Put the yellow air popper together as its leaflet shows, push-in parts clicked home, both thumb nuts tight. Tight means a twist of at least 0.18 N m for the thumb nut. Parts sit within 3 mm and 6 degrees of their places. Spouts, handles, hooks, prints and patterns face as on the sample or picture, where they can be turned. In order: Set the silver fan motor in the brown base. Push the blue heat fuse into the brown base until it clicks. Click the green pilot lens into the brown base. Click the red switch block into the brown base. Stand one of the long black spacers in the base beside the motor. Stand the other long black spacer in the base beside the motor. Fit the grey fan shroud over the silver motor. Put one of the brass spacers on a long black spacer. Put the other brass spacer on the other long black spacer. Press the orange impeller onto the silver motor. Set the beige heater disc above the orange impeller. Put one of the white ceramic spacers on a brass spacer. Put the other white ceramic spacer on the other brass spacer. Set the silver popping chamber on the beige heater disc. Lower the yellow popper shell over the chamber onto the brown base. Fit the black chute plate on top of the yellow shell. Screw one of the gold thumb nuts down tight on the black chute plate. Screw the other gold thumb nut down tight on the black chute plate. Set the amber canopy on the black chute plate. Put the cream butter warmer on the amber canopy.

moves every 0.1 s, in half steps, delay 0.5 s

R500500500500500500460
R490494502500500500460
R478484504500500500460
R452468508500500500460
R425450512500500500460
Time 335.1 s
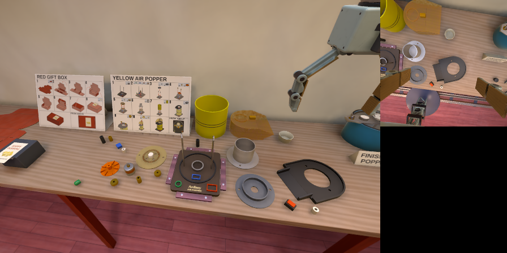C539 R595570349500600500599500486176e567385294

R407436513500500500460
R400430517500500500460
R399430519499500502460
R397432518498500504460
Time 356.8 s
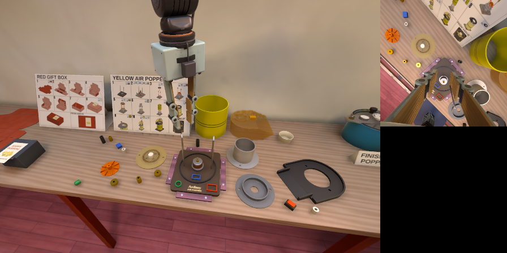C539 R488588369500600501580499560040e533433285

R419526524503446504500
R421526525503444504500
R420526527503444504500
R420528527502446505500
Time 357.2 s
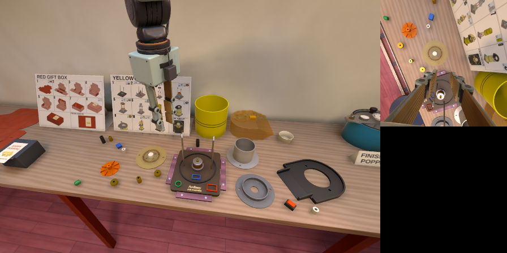C539 R471594375499600501549500587040e523442291

R419526524502446505500
R419528524503446504500
R419530524503446504500
R422534526500446504500
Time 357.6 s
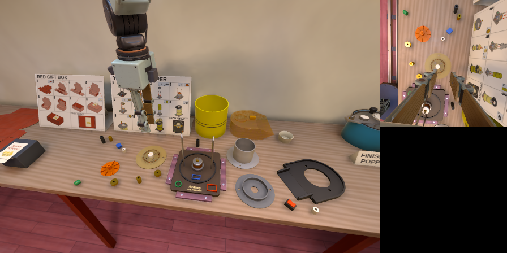C539 R454599380498600500510500599040e512453297

R423542525500446504500
R426552524503450504500
R444564520503462504500
R464568512503476504500
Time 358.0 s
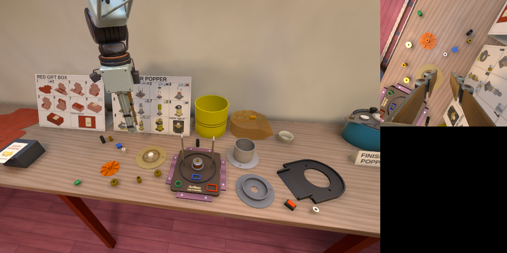C539 R436605385497600498470501595040e501467302

R483556507
R495534502503498504500
R502516501503500504500
R502504501
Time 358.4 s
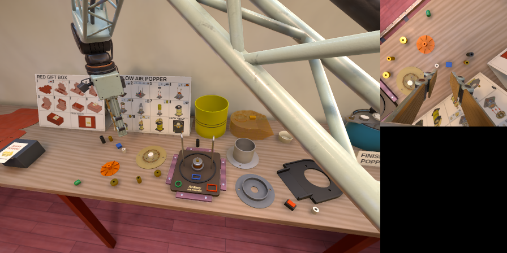C539 R421617390498600496437502577040e491485308

hold
hold
hold
R500514500
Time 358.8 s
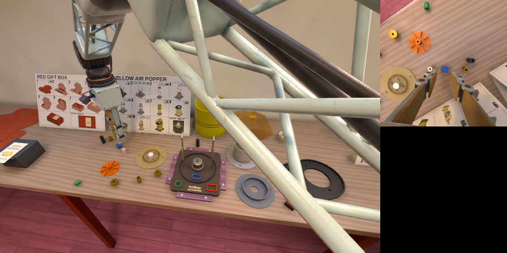C539 R419624391497600496434501575040e489490310

R498526499500502500500
R498536499
R498534499500502500500
R500528500
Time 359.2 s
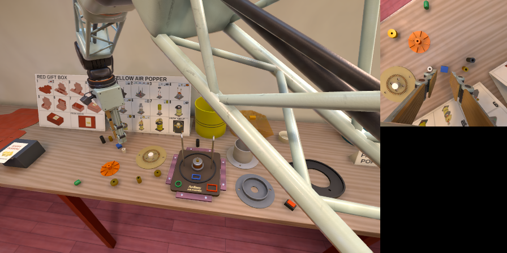C539 R419624391496600497435500576040e489489310

R500522500
hold
R500504500500500500490
R500504500500500500490
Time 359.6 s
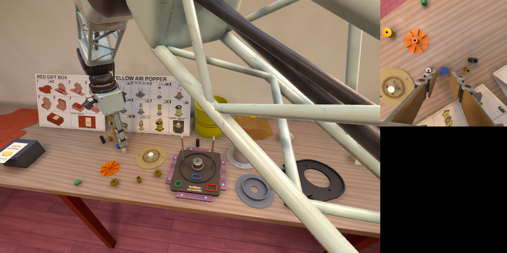C539 R419631391496600497436500577040e488493311

R500504500500500500490
R500504500500500500467
hold
hold
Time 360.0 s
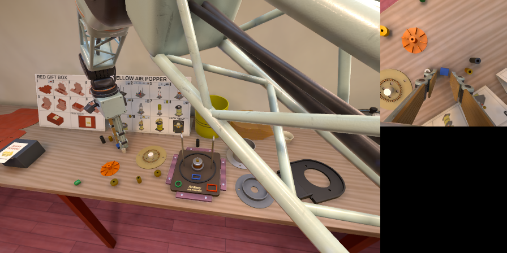C539 R419632391496600497436500577040e488494311

hold
hold
hold
hold
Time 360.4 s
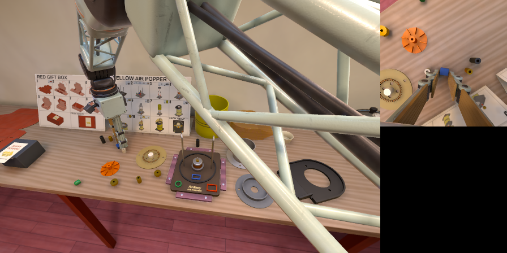C539 R419632391496600497436500577024e488494311

hold
hold
R500486500
R501464498
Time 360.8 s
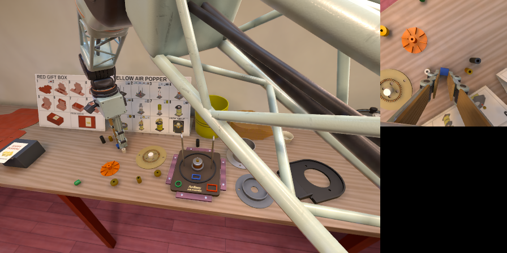C539 R419632391496600497436500577022e488494311

R506428497
R516406495
R539400482503498495500
R563414468506494489500
R577434457517486477500
R581452455528480465500
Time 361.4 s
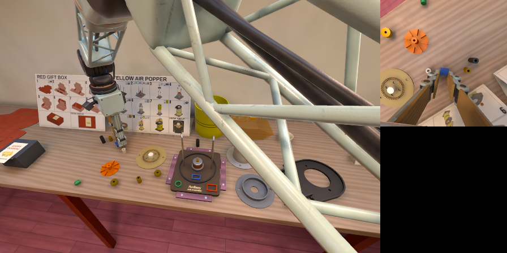C539 R420625390496600497436499577022e489489309

R578468451535480460500
R577470450538480459500
R574472451536480463500
R571472452537480465500
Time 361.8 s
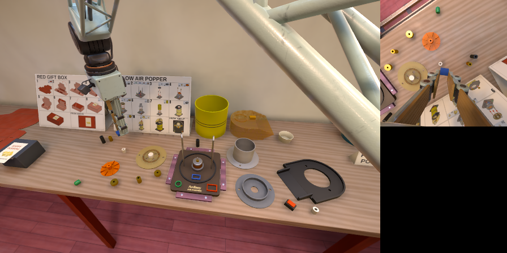C539 R431607385501600504432498573022e496468299

R571474452535482469500
R569474451533484472500
R568476453532484474500
R571478452534484475500
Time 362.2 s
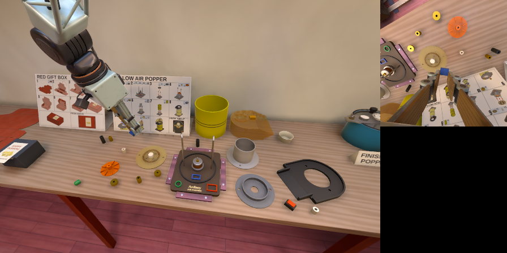C539 R450599373523591535420498560022e496451281

R572476450536486476500
R578476449539486478500
R584476445541484479500
R589484441543482480500
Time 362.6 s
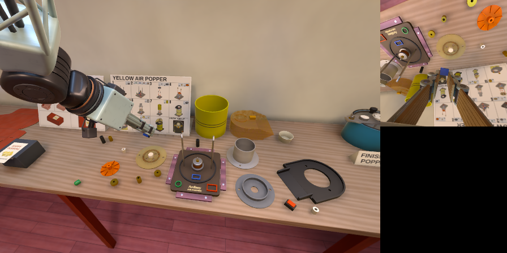C539 R465594363531574560412498547022e496440266

R591500440544484481500
R579516450543486484500
R552530467533492488500
R534538480527496492500
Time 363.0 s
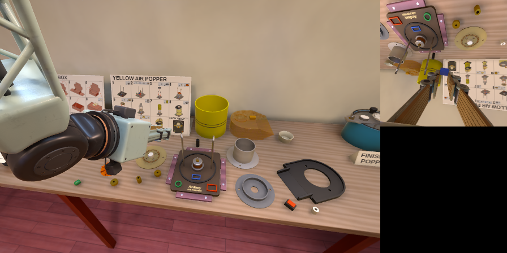C539 R480589353529553580407499535022e494437257

R525542484524496493500
R524542485524494493500
R517552489521494495500
R511566492515494497500
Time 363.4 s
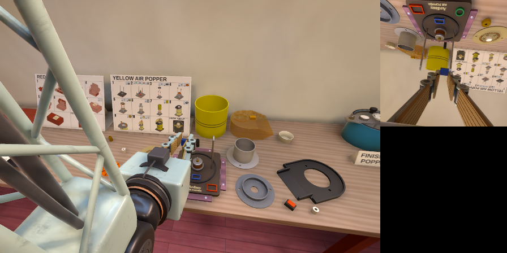C539 R496592342521527594402499522022e480450261

R507574495514496496500
R504578497510498498500
R501580498
R502566501
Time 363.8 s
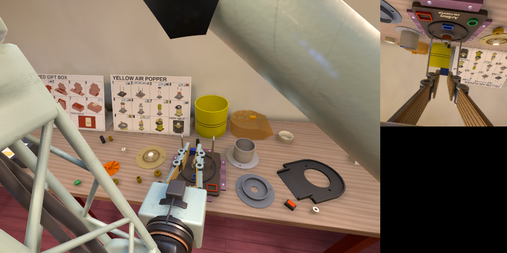C539 R501602338517511598401499517022e464475270

R502544501
R500522500
R498508499
R500502500498500499500
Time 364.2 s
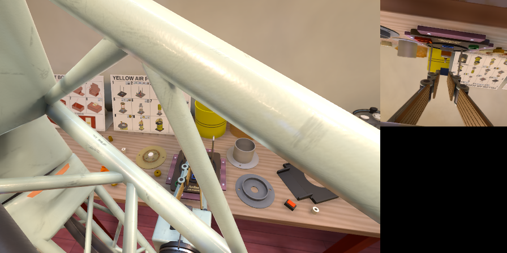C539 R502619338515504599401499515022e453503278

hold
hold
hold
R500508500
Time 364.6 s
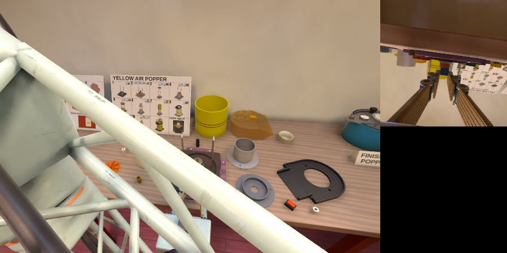C539 R502623338515505599401500515022e451510279

R499516502
R499520502
R500520500
R500516500
R500510500
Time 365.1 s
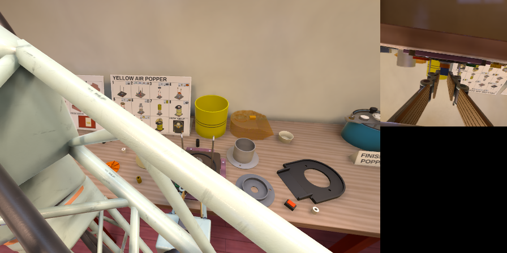C539 R502623338515505599401500515022e451510279

R500506500
R500504500
hold
R500504500497498501500
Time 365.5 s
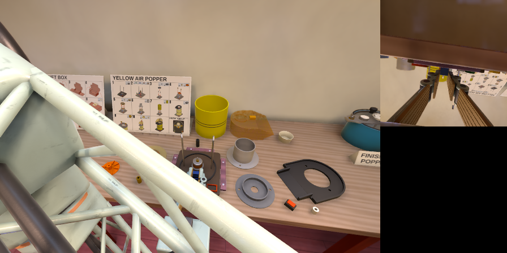C539 R502627338515505599401500515022e450515280

hold
hold
R500510500
R500516500
hold
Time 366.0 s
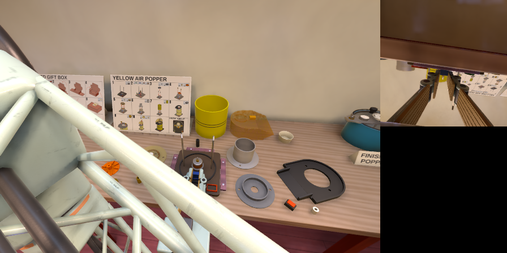C539 R502628338515504599401500515022e450516281

R499516502
hold
hold
R499520502
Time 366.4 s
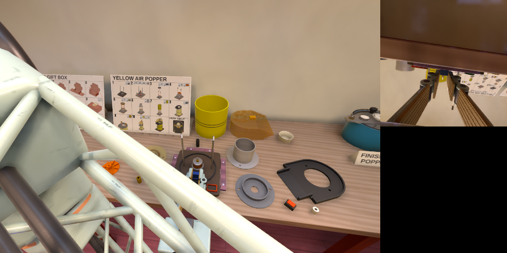C539 R502628338514503599401500514022e450517281

R501524503
hold
R501522503
R500520504
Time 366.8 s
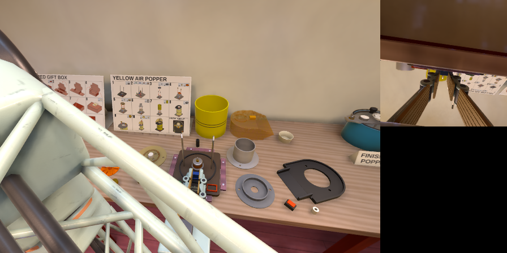C539 R502628338514502599401500514022e449518281

hold
hold
R502524505
R502526505
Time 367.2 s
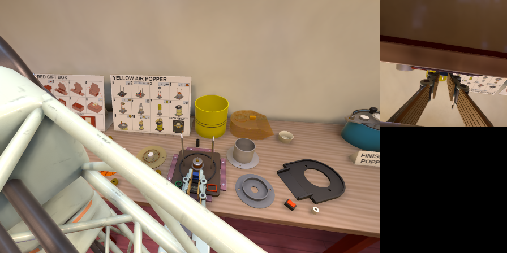C539 R502628338514501599401500514023e449520281

R501526507
R501524507
hold
hold
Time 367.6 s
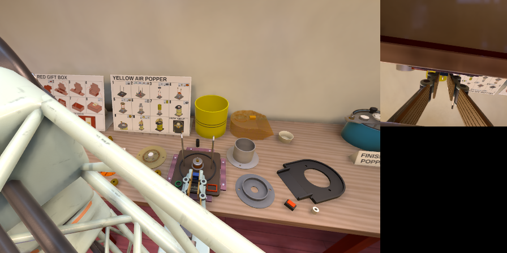C539 R502628338514501599401500514022e449520281

R501526507
R501530507
hold
hold
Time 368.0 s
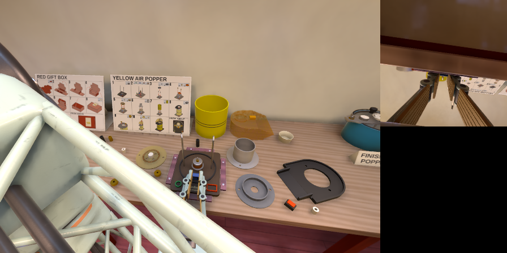C539 R502629337514501599401500514022e448521280

hold
R502518510
R502512510
R502502508
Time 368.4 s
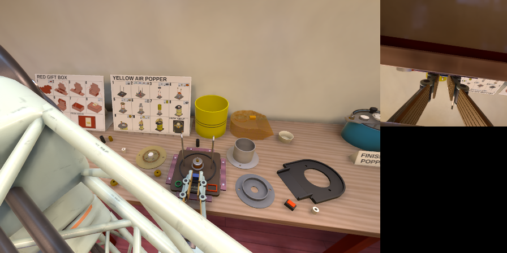C539 R502630337514500599401500514023e448522280

R501494507
R501488507
R501486503
R500490500
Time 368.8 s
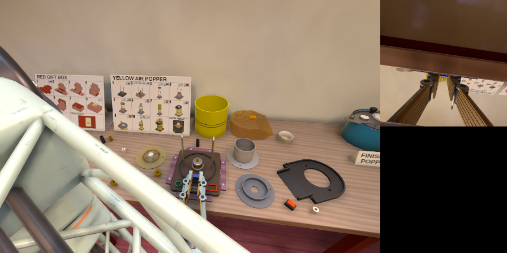C539 R502629337514503599401500514022e448520280

hold
hold
hold
hold
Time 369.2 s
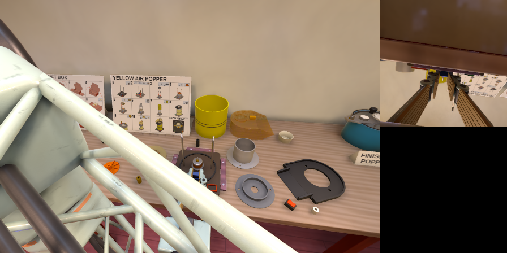C539 R502627338514505599401500514022e451515281

R500482500
R500460500
R501428498
R500404500
